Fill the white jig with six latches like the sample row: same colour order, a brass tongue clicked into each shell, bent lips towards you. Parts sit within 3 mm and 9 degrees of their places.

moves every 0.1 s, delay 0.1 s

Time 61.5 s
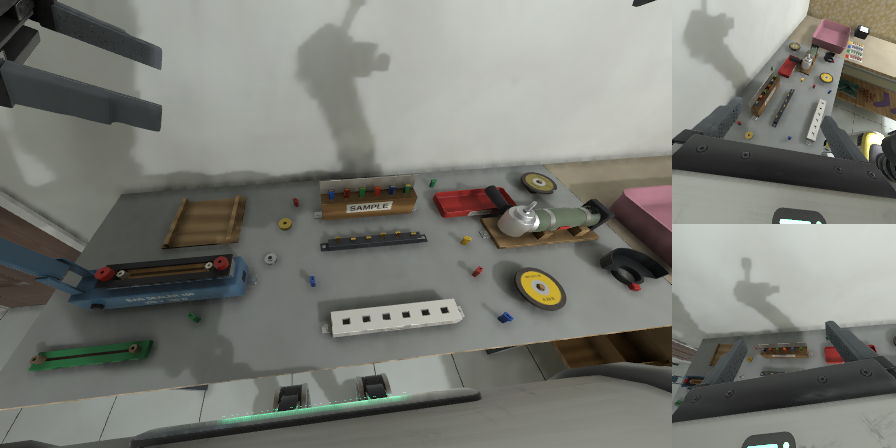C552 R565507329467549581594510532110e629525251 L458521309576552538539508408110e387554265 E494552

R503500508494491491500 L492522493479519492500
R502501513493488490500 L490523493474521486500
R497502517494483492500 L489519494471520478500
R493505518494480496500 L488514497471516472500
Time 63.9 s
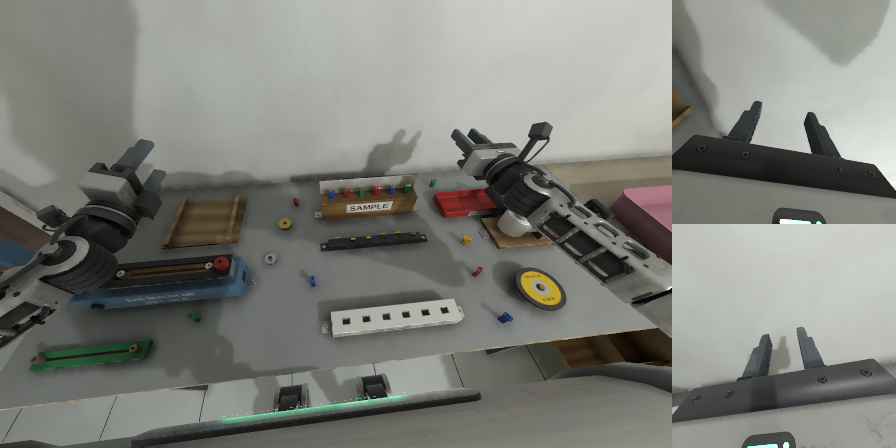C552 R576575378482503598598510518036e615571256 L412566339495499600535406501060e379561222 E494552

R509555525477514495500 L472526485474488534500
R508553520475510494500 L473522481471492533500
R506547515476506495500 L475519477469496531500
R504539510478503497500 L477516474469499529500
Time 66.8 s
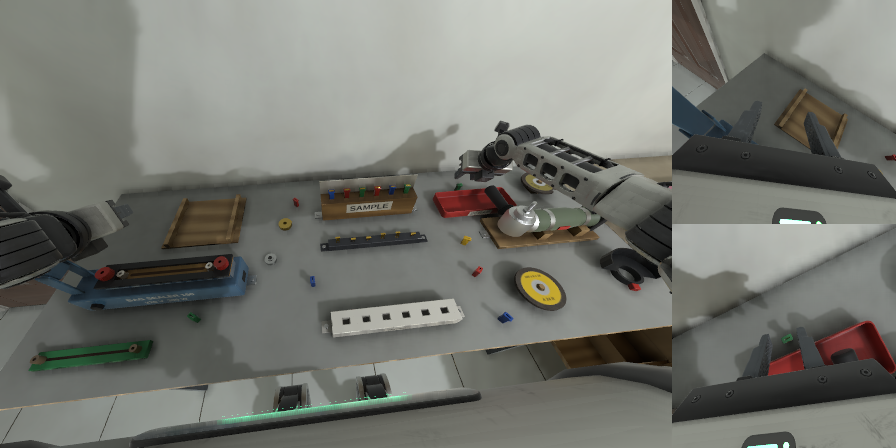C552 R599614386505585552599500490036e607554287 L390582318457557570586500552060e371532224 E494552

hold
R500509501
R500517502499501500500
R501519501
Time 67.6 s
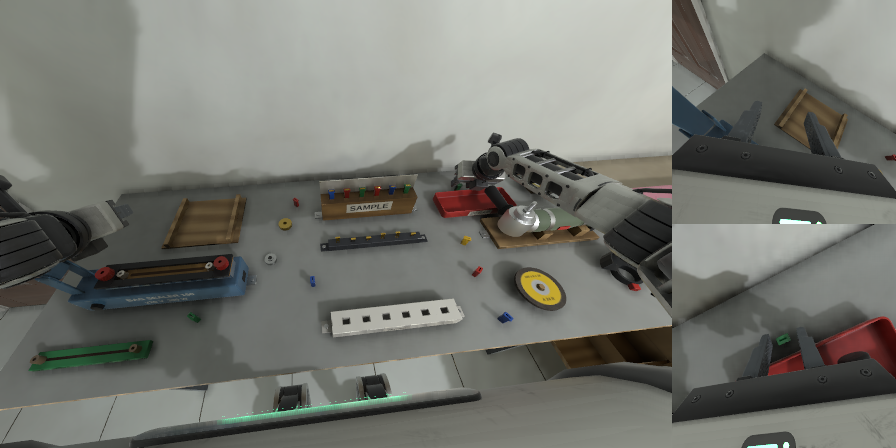C552 R599623386505586551599500489036e603557289 L390582318457557570586500552060e371532224 E494552

hold
hold
R501499500
R500493500
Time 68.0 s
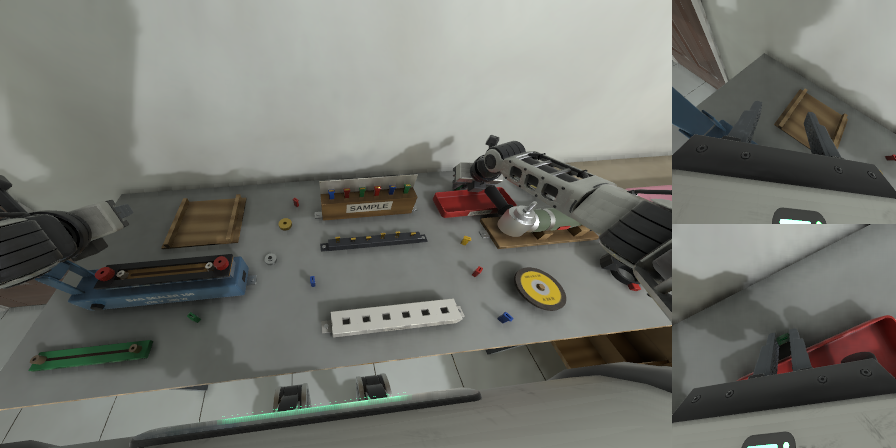C552 R599624386506586551599499489017e603557289 L390582318457557570585500552060e371532224 E494552

R498485498
R491477491500498501500
R482473483500496501500
R471475472500494500500
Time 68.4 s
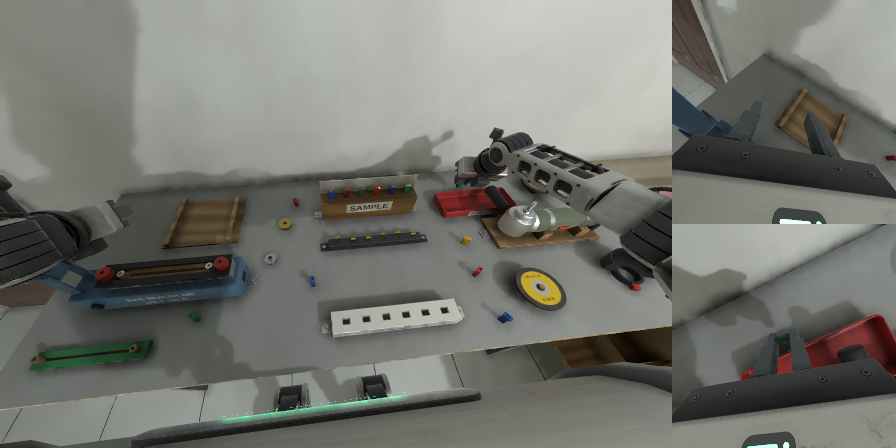C552 R596616384505586551600500491017e606555287 L390582318457557570586500552060e371532224 E494552

R462480464500493500500
R458487459500492500500
R456491458499491500500
R456494458499491500500
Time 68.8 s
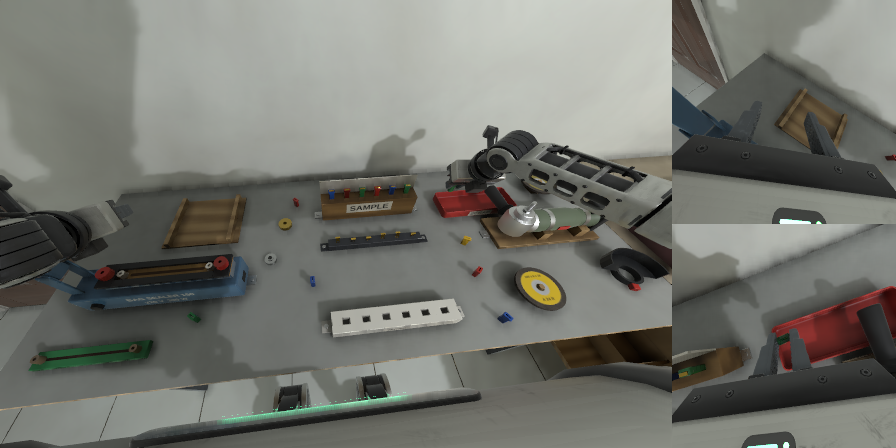C552 R583609370501585552600499500017e615551278 L390582318457557570586500552060e371532224 E494552

R456495457499492501500
R456496457499492501500
R455496458499491500500
R455496458500491500500
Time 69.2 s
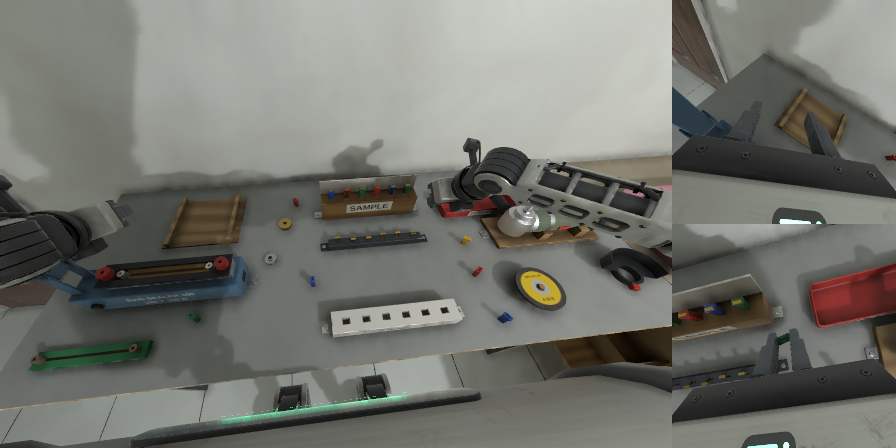C552 R562606349493586551599500514017e619550273 L390582318457557570585500552060e371532224 E494552

R456497458500491500500
R460499461499492500500
R464503466499493500500
R473506475500495500500
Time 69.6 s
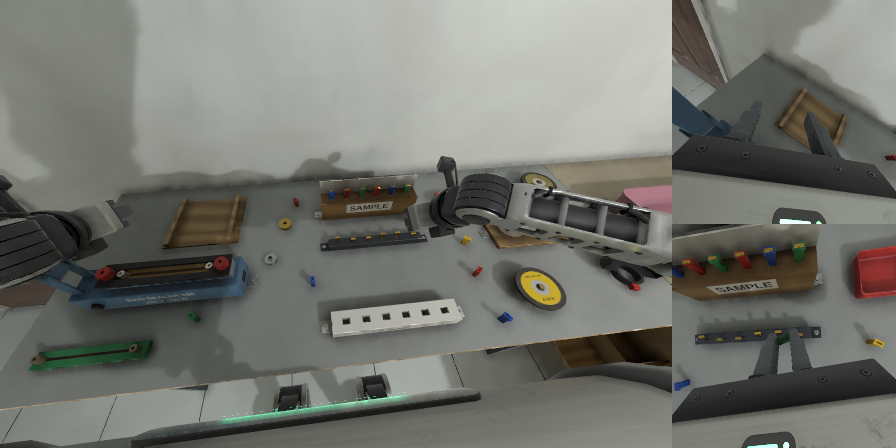C552 R546605334488586550597499525017e617553274 L390582318457557570585500552060e371532224 E494552

R482507483500496501500
R490508490
R495508495500499500500
R498507498
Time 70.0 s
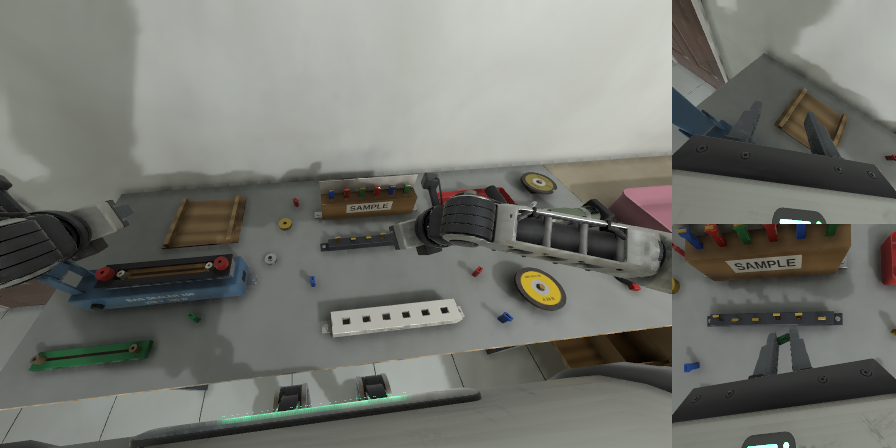C552 R537608325484586549595500531017e614557275 L390582318457557570586500552060e371532224 E494552

R499505499
R500503500
hold
hold
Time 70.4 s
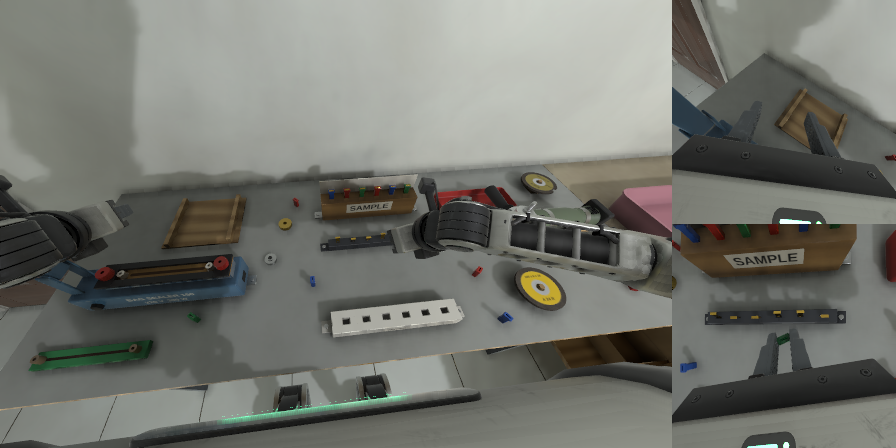C552 R536610325484586549595500531017e614559275 L390582318457557570586500552060e371532224 E494552

hold
B495500495
B483500482
B468501465
L502498499 B455502452
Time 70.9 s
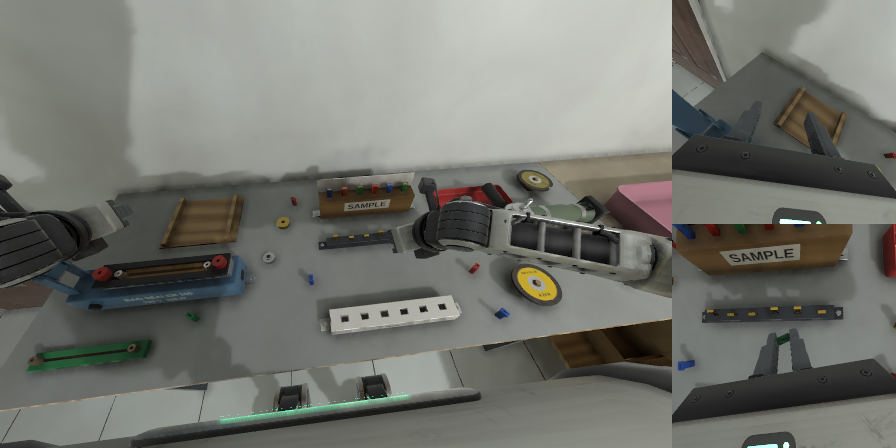C552 R537610324484586549595500531017e614558272 L390582318458557570586500552060e371532223 E494552

R501499498 B450502447
L500500500 B453502451
B464502462
B481501479
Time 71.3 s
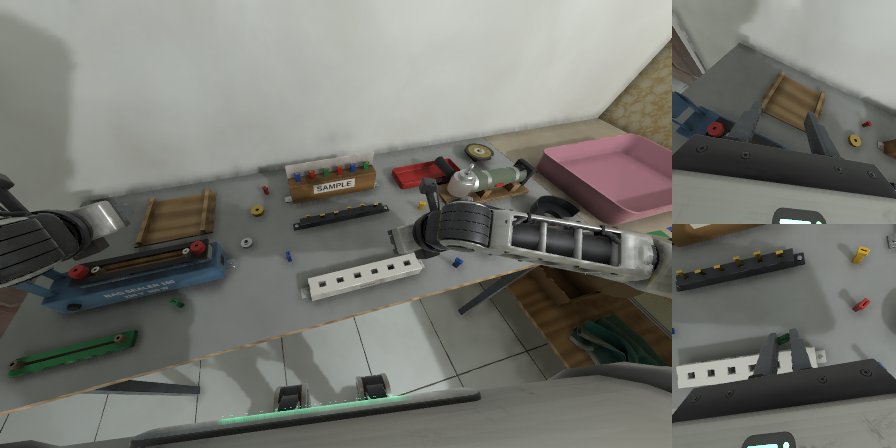C552 R537610325484586549595500531017e615558271 L391582318457557570585500552060e371533224 E494552

L499502501
R499501503 L499502501
hold
hold
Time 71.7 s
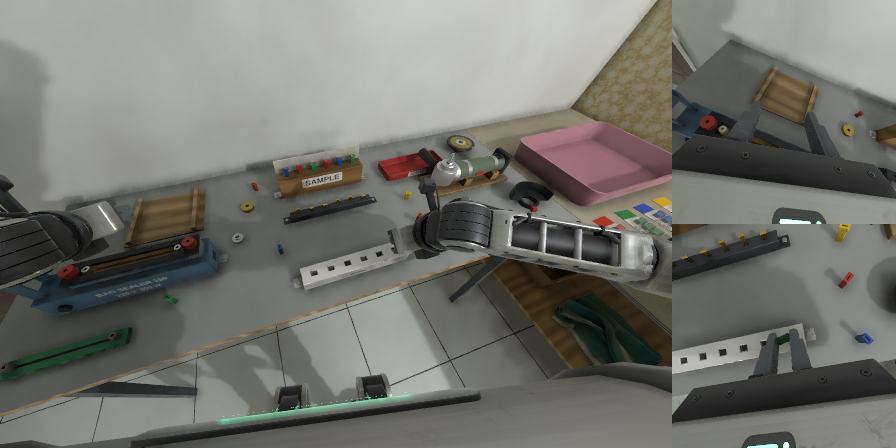C552 R536610325484586549595500531017e614558275 L390582318457557570585500552060e371532224 E494552

R500500499
hold
hold
R500500500500501500500
R501503500500506500500
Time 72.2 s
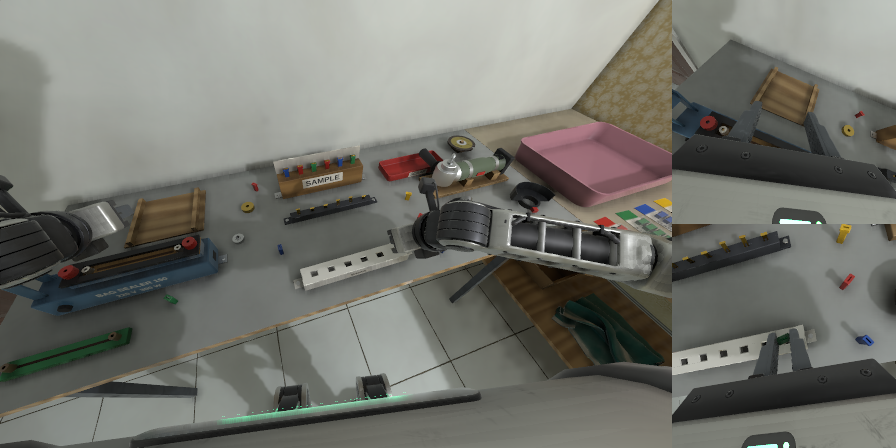C552 R536610325484586549595500531017e614558275 L390582318457557570586500552060e371532224 E494552

R502507499500512500500
R502511499500515500500
R502513498500516500500
R501514499500511500500
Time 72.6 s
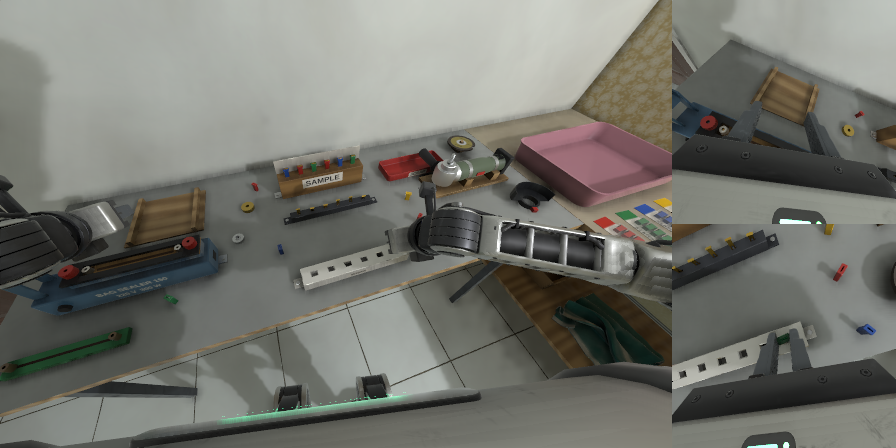C552 R537612324491586551599500517017e611562276 L390582318457557570585500552060e371532224 E494552

R500514500
R500511500
R500507500
hold
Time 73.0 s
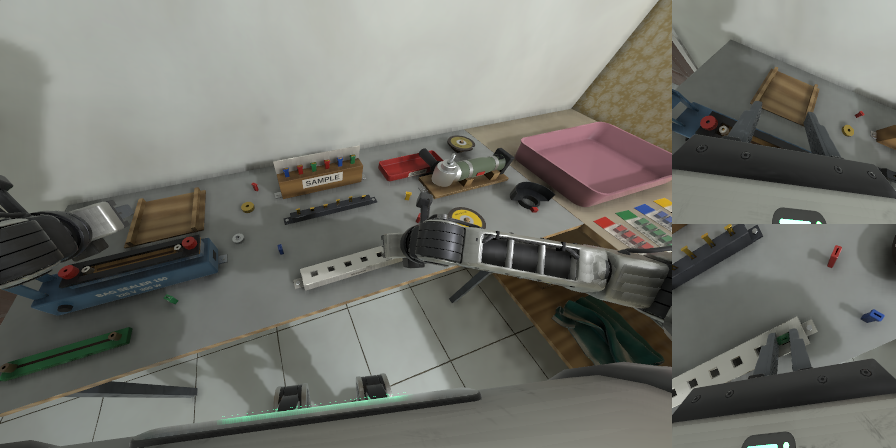C552 R537618324496586551600500507017e608566276 L390582318457557570586500552060e371532224 E494552

R500501500
hold
hold
R500500500500500500510 L502502497500503500500
R500499500500500500509 L505504493499507499500
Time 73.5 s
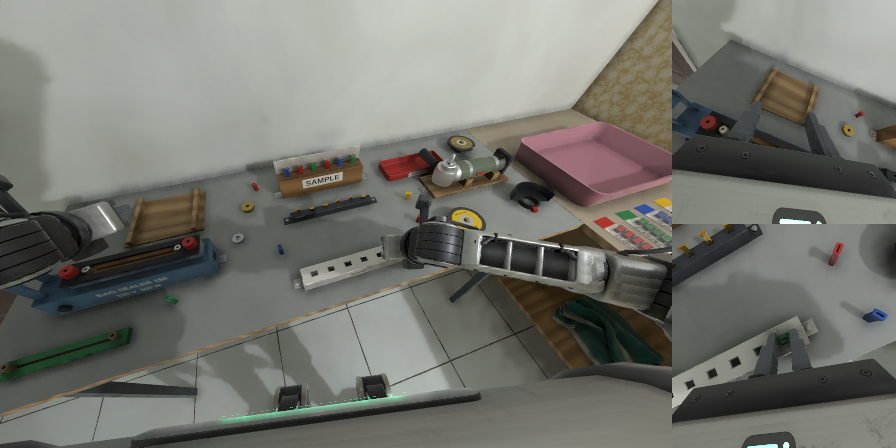C552 R537619324496586551600500507017e608566276 L390582318457557570586500552060e371532224 E494552

R500492499 L511510485497513499500
R502486500501501500500 L518517477495521499476
R511485502504507500500 L524526468493529498500
R523487503506515500510 L528532462492534498500
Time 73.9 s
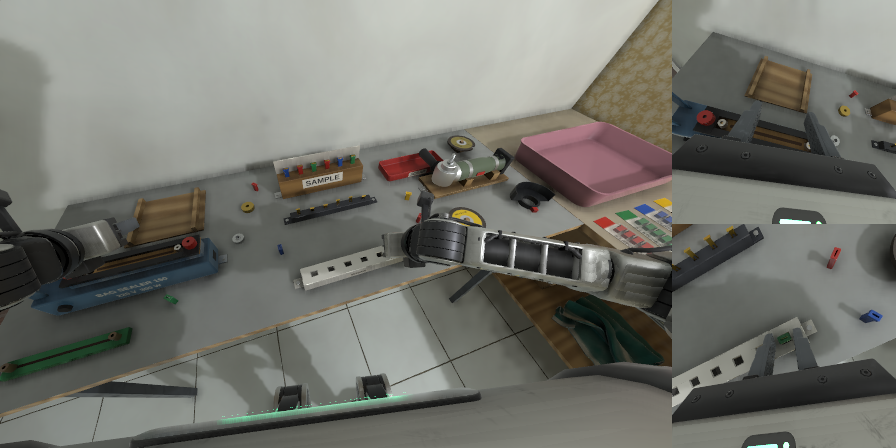C552 R537616324497586552600500507026e609565276 L395587312472560575594501534059e372518221 E494552

R537491505510525499500 L527538463492532499500
R547495506513532497500 L522540469493527499500
R550497506514534495500 L515536480495518500500
R547498505513531494500 L508529489497510500500
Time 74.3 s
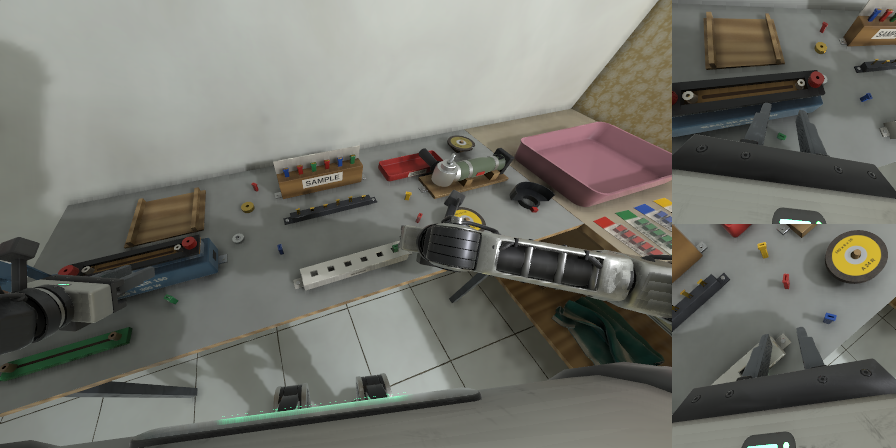C552 R549612326513579560598500479036e612565272 L405600298504568573600500494036e373510219 E494552

R536500504509524495500 L504521496499505500500
R525502503506518496500 L501514499
R516503502504512497500 L500509500
R510504501502507498500 L499505500
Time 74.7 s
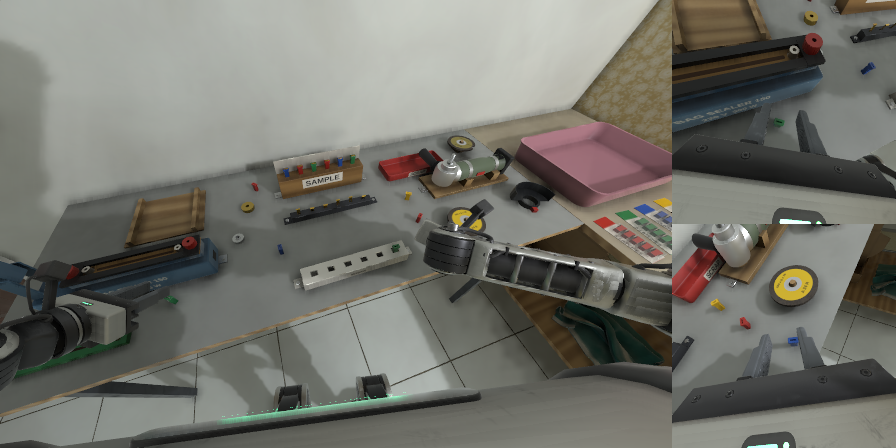C552 R568611328545566560580500439036e611567270 L408612294515570569598500479036e372518219 E494552

R505504500501503499500 L500502500
R502504500 L500501500
R500503500
hold
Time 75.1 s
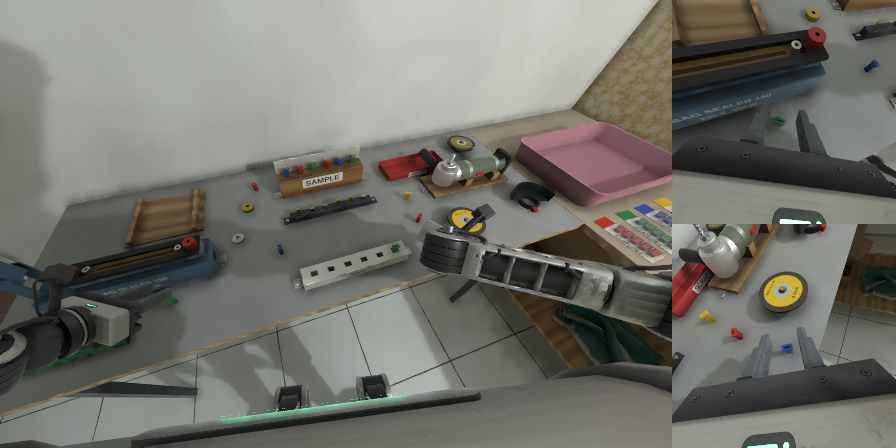C552 R571613328550564558575500434036e610568270 L408613294515570569598500480036e372519219 E494552

hold
hold
R499509500
R499517500500499500500
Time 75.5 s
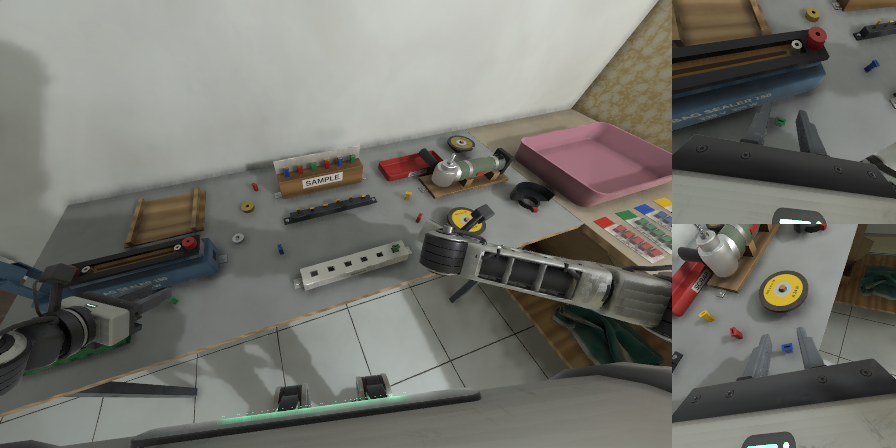C552 R571614329550564558575500434036e610569270 L408614294515570569598500480036e372519220 E494552

R500520500
R500517500500499500500
R500513500
R500508500500499500464
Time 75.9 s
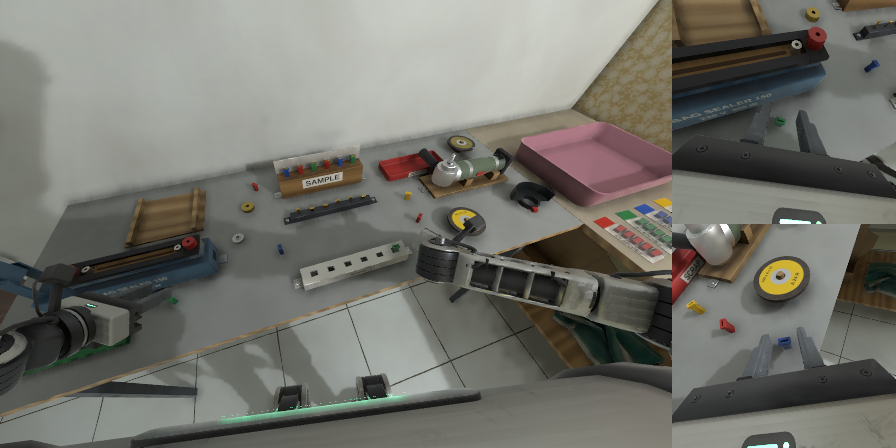C552 R571622328550564558576500435036e609571269 L408614294515570569598500480036e372519219 E494552

R499504500
R500501500
hold
R500499500
R499493500
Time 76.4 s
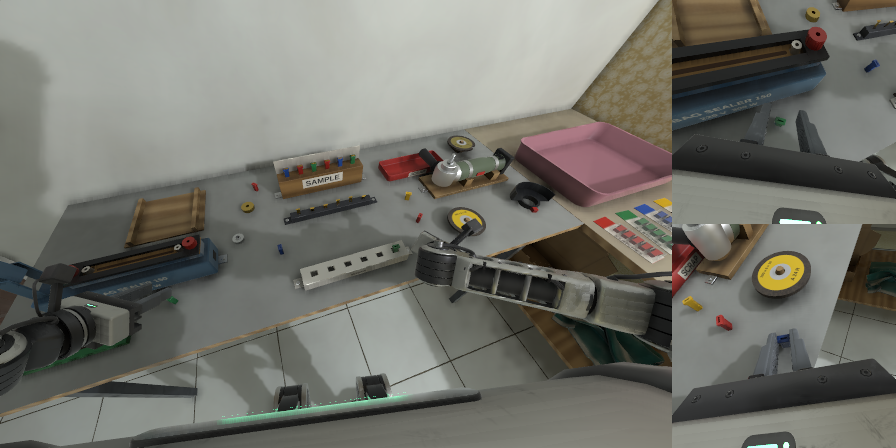C552 R571623328549564559577500436017e609571269 L408614294515570569598500480036e372519220 E494552

R497486500500498500500
R487479499500492500500
R476475497500484500500
R462476494500474500500
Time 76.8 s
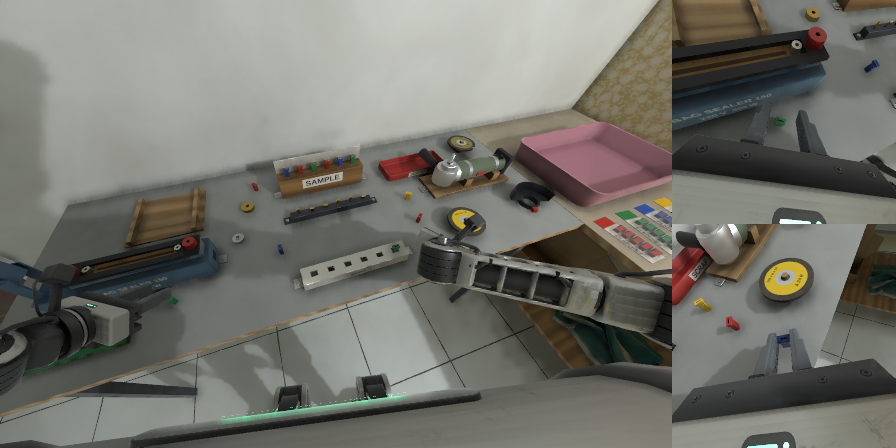C552 R568618328546564561580500440017e610570269 L408614294514570569598500480036e372519219 E494552

R451479493500467500500
R445482492500464500500
R445484492500463500500
R450488492500466500500
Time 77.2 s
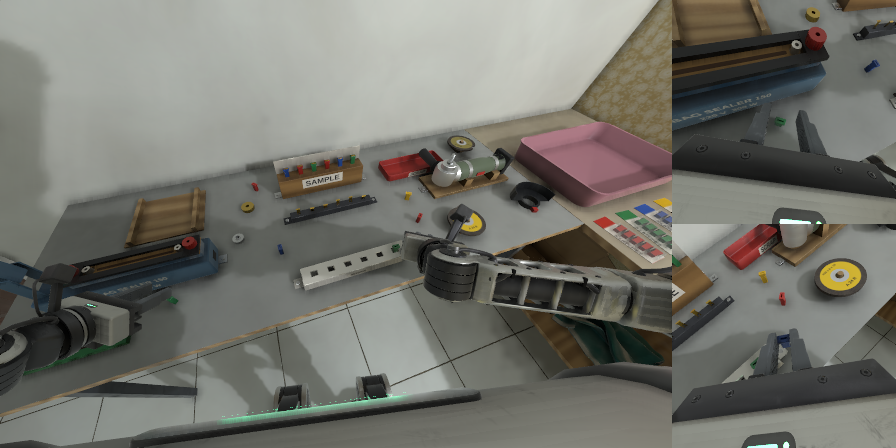C552 R549608325515564575598500481017e611567271 L408614294515570569598500480036e372519220 E494552

R457493493500472500500
R468499495500479500500
R478504497500485501500
R488508499500492501500
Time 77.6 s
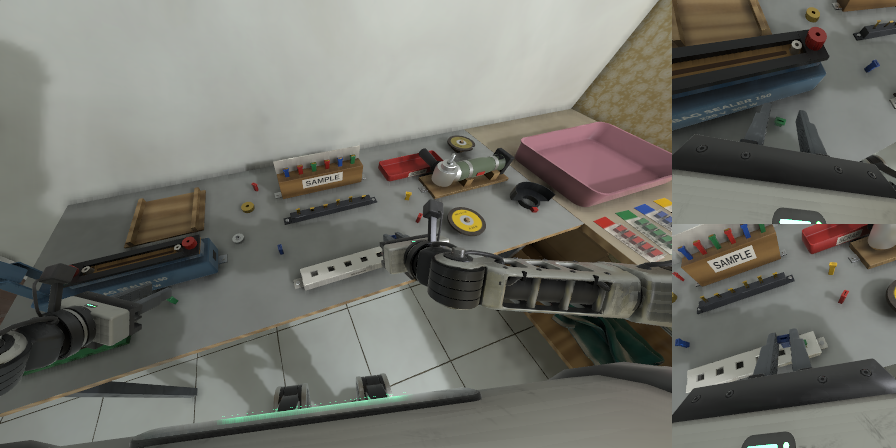C552 R532605322485564575598499520017e611565273 L408614294515570569598500480036e372519220 E494552

R495509499500496500500
R498507499
R500505500
hold
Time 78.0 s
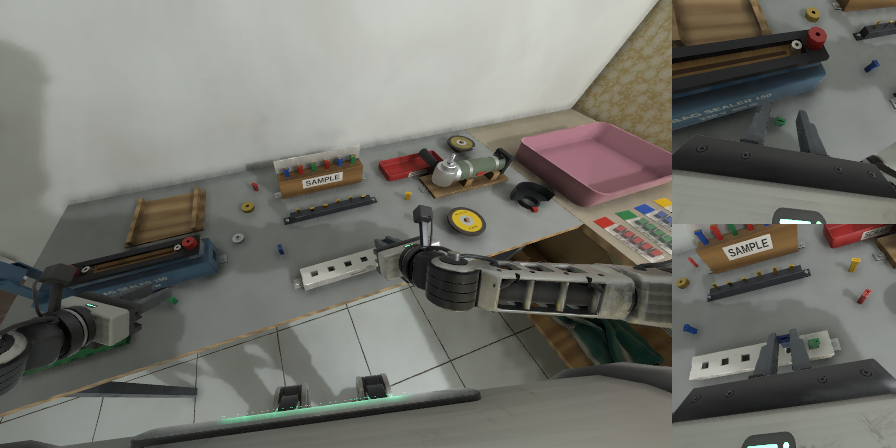C552 R527608321476564573595500531017e611565272 L408614294515570569598500480036e372519219 E494552

R500501500
hold
hold
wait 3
R500509500499499500500 L500507500500495500500
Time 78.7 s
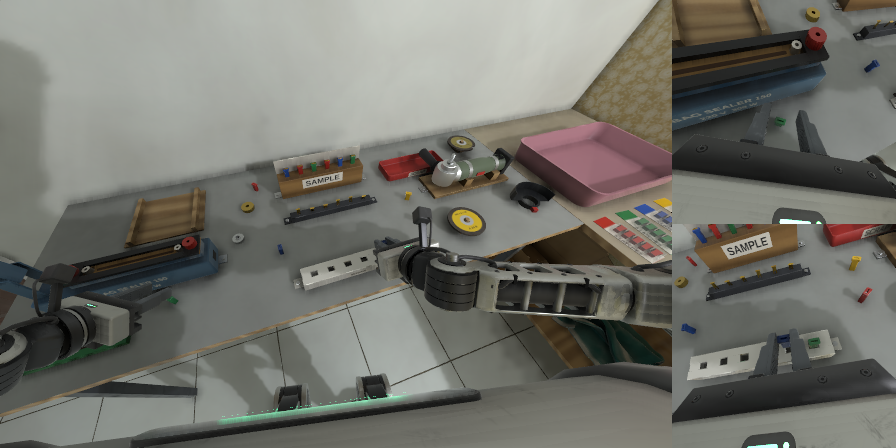C552 R527609321476564573595500531017e611565272 L408614294515570569598500480036e372519219 E494552

R501517500 L500514501500491500500
R501519499500499500500 L500518500500492500500
R500516499 L499519500500495500500
R500512500 L500515500
